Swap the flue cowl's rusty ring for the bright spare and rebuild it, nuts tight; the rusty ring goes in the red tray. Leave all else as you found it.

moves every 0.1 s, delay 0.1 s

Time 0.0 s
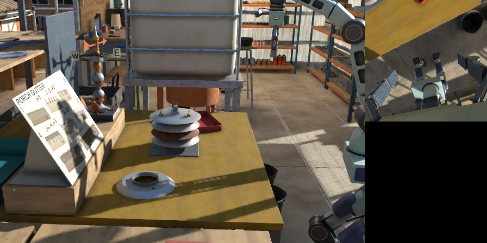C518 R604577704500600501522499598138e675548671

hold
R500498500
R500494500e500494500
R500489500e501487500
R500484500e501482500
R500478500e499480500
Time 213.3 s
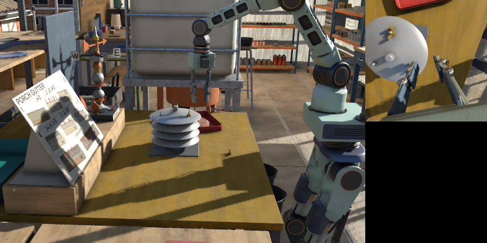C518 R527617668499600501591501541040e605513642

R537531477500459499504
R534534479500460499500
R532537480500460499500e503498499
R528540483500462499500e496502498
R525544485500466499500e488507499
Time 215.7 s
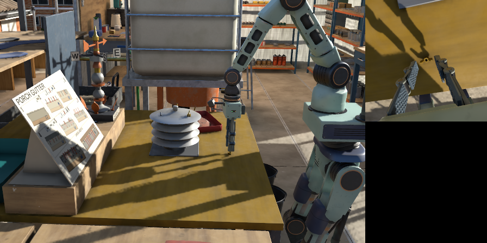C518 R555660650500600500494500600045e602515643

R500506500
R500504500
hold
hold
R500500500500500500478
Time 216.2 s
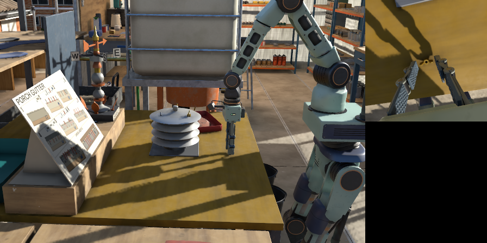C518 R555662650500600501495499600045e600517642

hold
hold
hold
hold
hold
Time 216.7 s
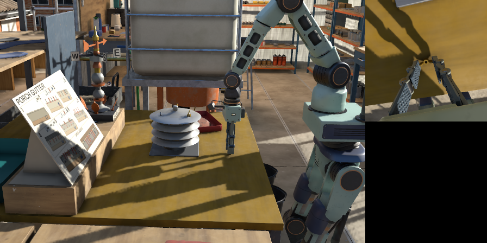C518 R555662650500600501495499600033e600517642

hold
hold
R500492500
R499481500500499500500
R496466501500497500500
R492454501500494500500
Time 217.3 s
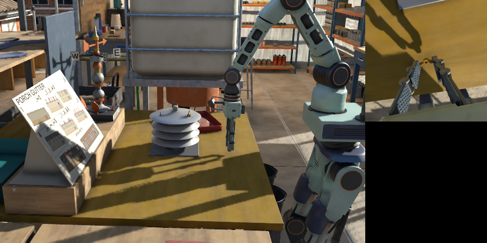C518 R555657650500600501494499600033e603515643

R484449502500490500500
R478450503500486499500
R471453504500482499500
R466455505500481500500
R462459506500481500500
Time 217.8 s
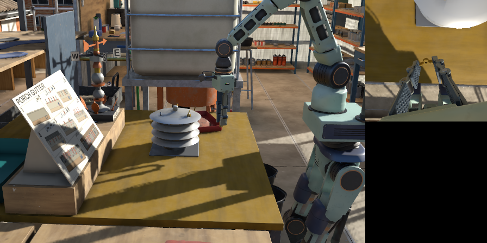C518 R544630652500600500470500595033e614507647

R458464506500480500500
R454469507500480500500
R451472508500480500500e471517501
R449477508500480500500
R447483508500481501500
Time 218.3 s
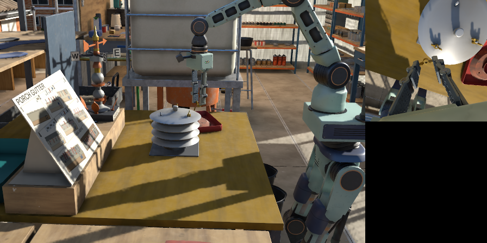C518 R520612655501600501438500579033e605512649

R445489508499481501500
R445495508499483501500
R448503508500487501500
R453510508500490501500
R467515506
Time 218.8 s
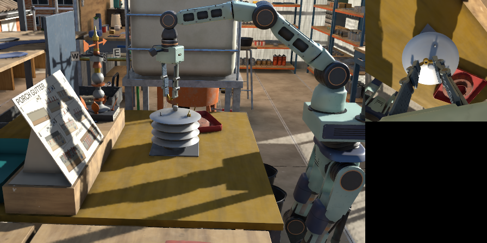C518 R492608659501600501418500557033e582533654

R482517503499498501500
R492511500
hold
hold
hold
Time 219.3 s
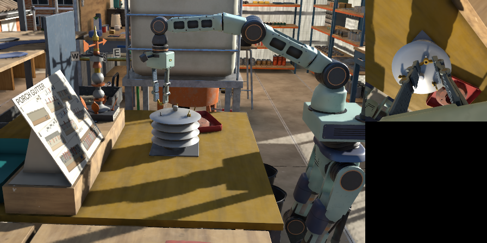C518 R485614660500600501416500554033e573546656

R500507500
R499514500
R499517499
R499515499
R500510499
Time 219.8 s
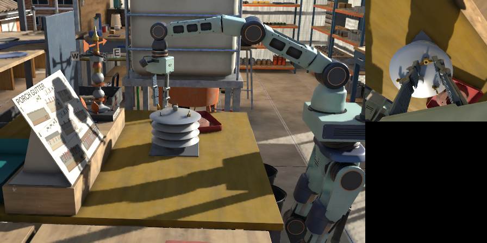C518 R485619660500600501416500554033e572547656

R500507499
R500505500
R500504500
R500503500
hold
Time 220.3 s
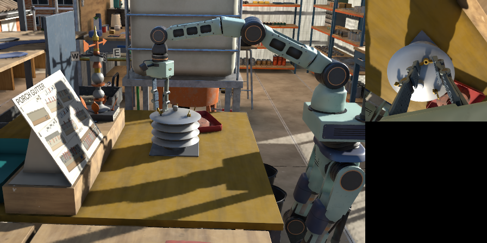C518 R485623660500600501416500554033e572547656

hold
hold
R500502500
R500505500
R500506500
R500505500500504501500
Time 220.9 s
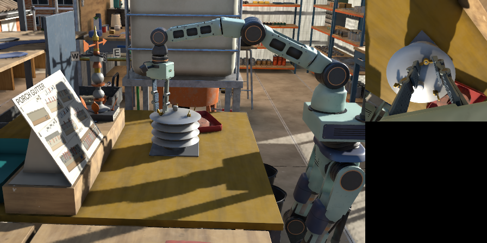C518 R485624660500600501416500554033e572547656

R499504500500521500500
R499504500500540500500
R499504500501550500500
R499504500500553500500
R499504500500553500500
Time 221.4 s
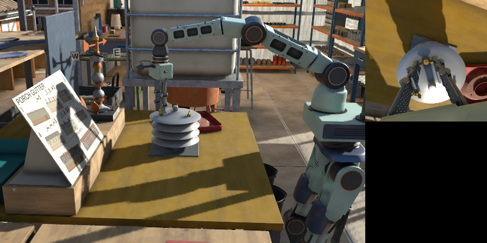C518 R485624660500600501460499591033e573547654

R499504500500549499510
R499504500500531499508
R499504500500512500500
hold
R499499501
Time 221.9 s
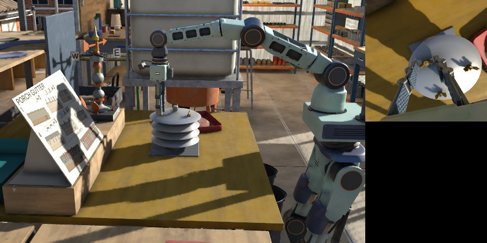C518 R485625660500600500515500599041e572548652

R493500502500500503500
R487500503500500505500
R487499502500500504500
R489500502
R493500501
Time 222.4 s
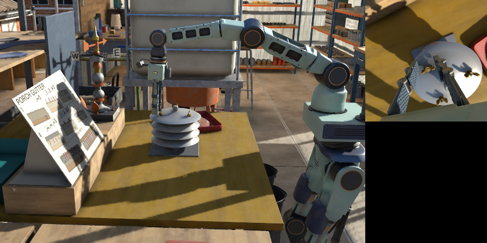C518 R480625661495600501515500599041e571549653

hold
hold
R500500500500500501460
hold
hold
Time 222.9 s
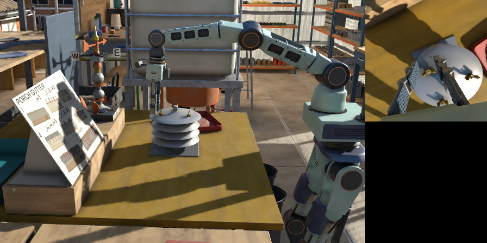C518 R479625661494600500515500599039e570551654

hold
hold
hold
hold
hold
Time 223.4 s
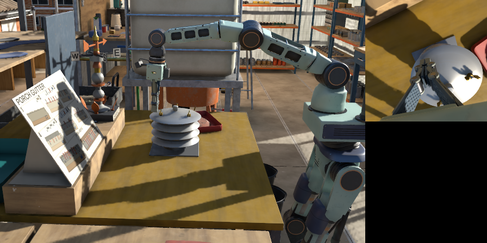C518 R479625661494600501515500599000e571551654

R506500510
R513500518e508482499
R520499515
R523499503
R525500492501500499500
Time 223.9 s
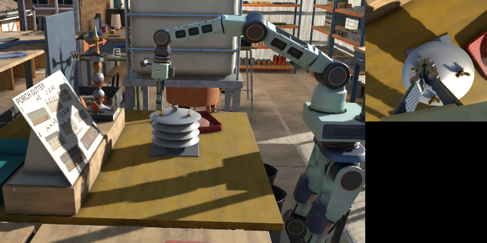C518 R485625666493600500515501599000e574544653

R521500483
R509500476
R498500473
R488501476
R479501485
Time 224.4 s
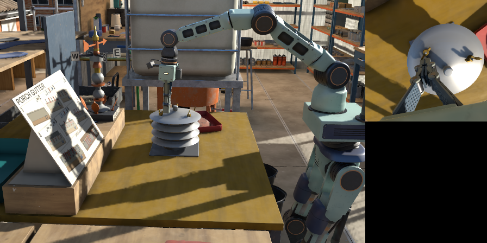C518 R490625656494600501515500599000e580536647

R474501497500501500500
R474501506
R481501517
R490500525
R501499527
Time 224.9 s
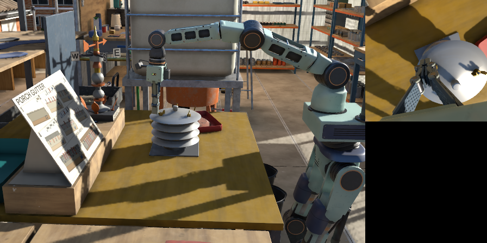C518 R479625658495600501516500599000e571551650

R510499526
R520499515
R526500505500501500500
R526500493
R521500483
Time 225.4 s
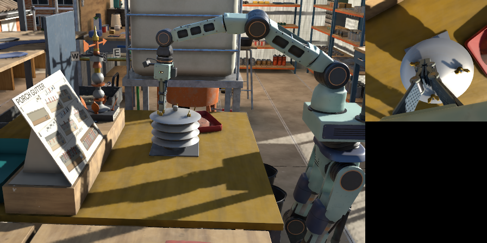C518 R488625666494600501517500599000e576541652

R510500476
R499500474
R488500476
R479501484
R474501495
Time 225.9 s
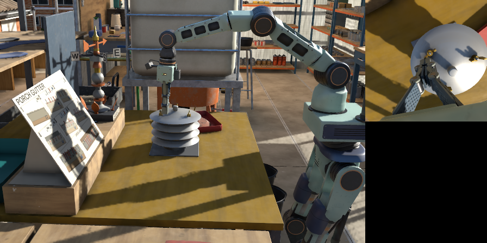C518 R488625655494600501517500599000e579538646

R474501506499501500500
R481501518
R490501525
R501499527
R510499525
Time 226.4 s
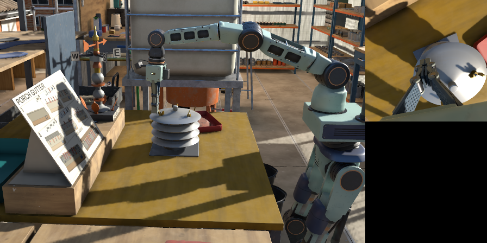C518 R479625660495600500518500598000e570552653

R519499516
R525500505
R526500493501501500500e519470484
R522500484
R510500476
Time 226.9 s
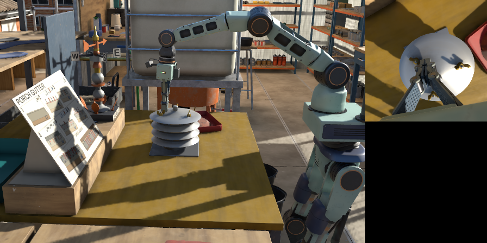C518 R490625665494600501519500598000e578538651

R500501474
R489500476
R480500482
R474501495
R474501506
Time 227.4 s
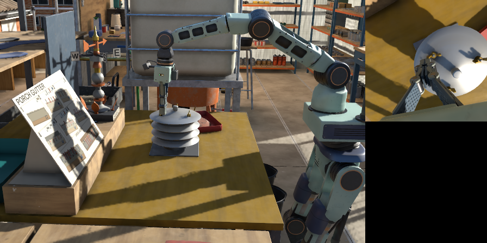C518 R486625654495600501519500598000e577541646

R480500517
R489500524499501500500
R500500526
R509500526
R519500517
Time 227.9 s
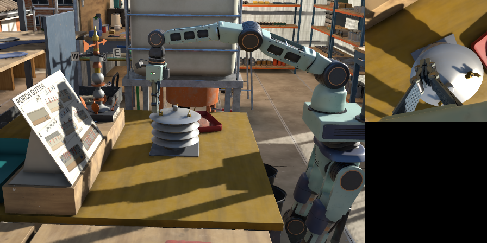C518 R480626663495600501520500598000e570552653

R525499506
R526500494501500500500
R522500485
R511500477
R501500473
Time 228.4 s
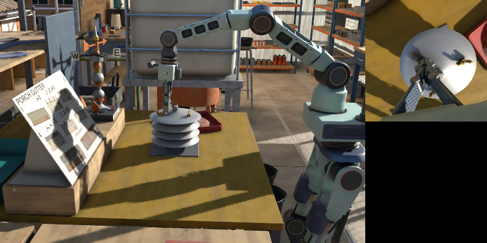C518 R491626663494600501520500598000e579537650

R490501475
R481501482500501500500
R475501495
R475500505
R482500510
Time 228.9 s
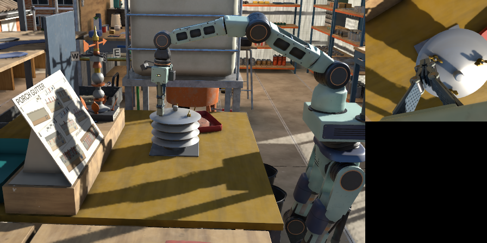C518 R484626654495600502521500598000e575544647

R491499510
R497492506
R500487502500500501516
R506489503500500499500
R511495506500500497526
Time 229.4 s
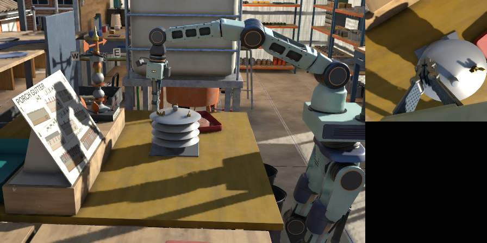C518 R480622657494600501521500598000e572549651

R512499507500500496500
R510500506500500496500
R506500503
hold
hold
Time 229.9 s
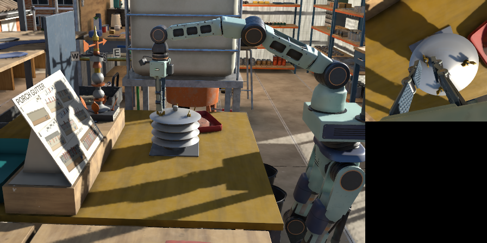C518 R485622660500600501521499598026e573547652

hold
R500504500500496500500
R500507500499492500500
R500509500499491500500
R500508500500491500500
R500505500
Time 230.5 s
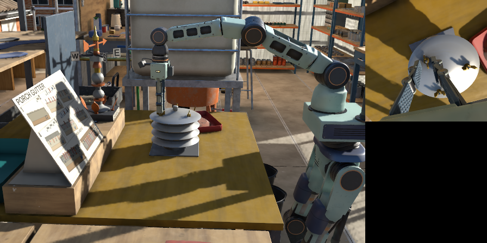C518 R485624660500600500512500599026e572547652

hold
hold
R500500500500500500474
hold
hold
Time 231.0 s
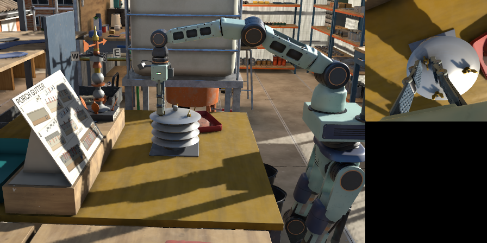C518 R485625660500600501507499600019e572548652

hold
hold
hold
R500500500500510500500
R500500500500527500500
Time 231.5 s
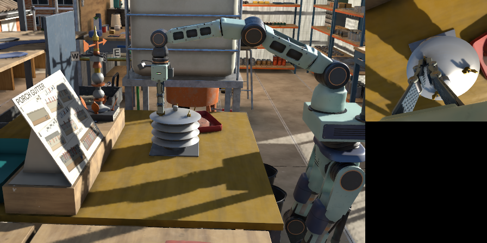C518 R485625660500600501509499600005e572548652

R500502500500539500500
R500502500500544500500e498504492
R500502500500545499500
R500502500500545499500
R500502500500545500500
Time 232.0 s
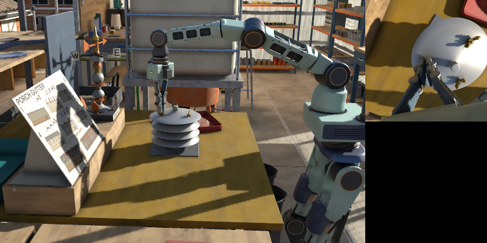C518 R485625660500600501573500568003e572549649

R500502500500546500500
R500502500500546500500
R500502500500545499500
R500502500500534499500
R500502500500518500500
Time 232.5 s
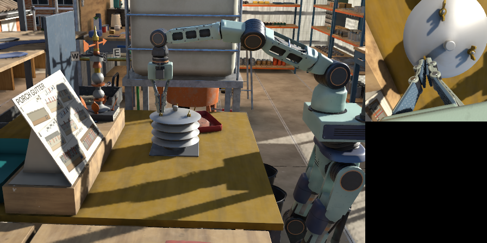C518 R485625660500600501600500496003e572550647

hold
hold
R500502500500502500518
hold
hold
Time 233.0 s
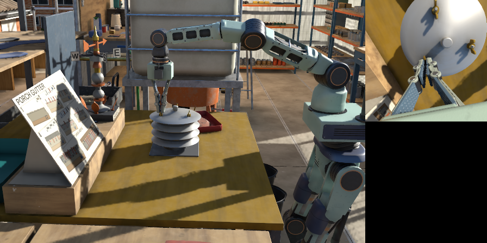C518 R485625660500600501599501488009e572550647

hold
R500498500500501500500
R500492500
R501483500500499500518
R507472501500494500500
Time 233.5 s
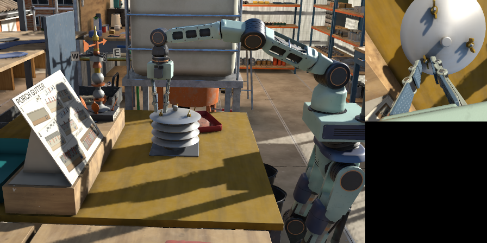C518 R485623660499600501599501486024e572550647

R515465501500488500540
R525464502500477500500
R532467502500467499540e528460492
R536470503500461499529
R537473503500459500536
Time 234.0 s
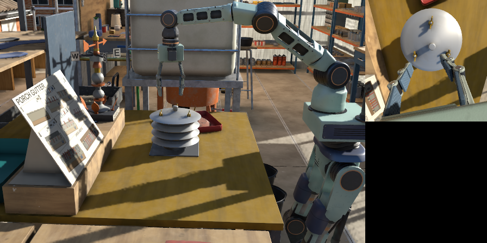C518 R497605661499600501597500526078e582534645

R539475504500458500500
R540475504501458499525
R541476504501457499500
R543478504500457499500
R545481504500461499500
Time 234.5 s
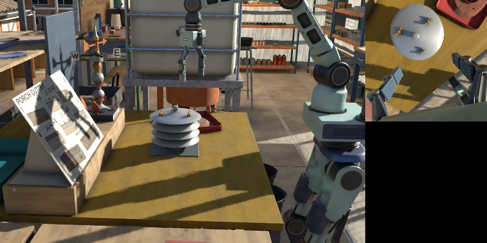C518 R518592663499600501549500587120e603514648

R545484504501467499500
R535489503501479499500
R523494502500491498500
R510499502
R503500501500500499500
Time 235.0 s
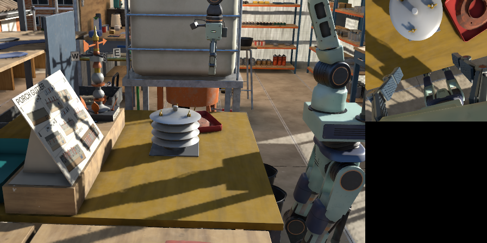C518 R537586665499600501509499600120e623503653

hold
hold
hold
hold
hold
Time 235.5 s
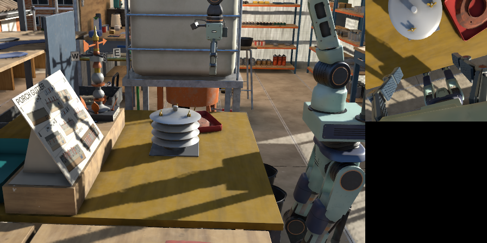C518 R537586665500600501509499600120e623503654

hold
hold
hold
hold
hold
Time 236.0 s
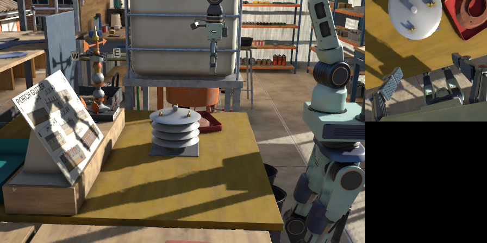C518 R537586665500600501509499600120e623503654

hold
hold
hold
hold
hold
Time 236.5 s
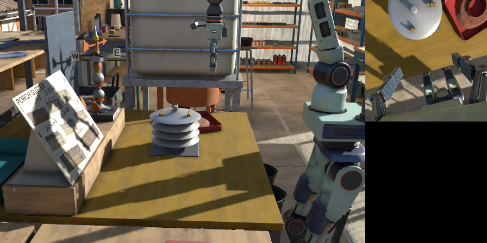C518 R537586665500600501509499600120e623503654

done
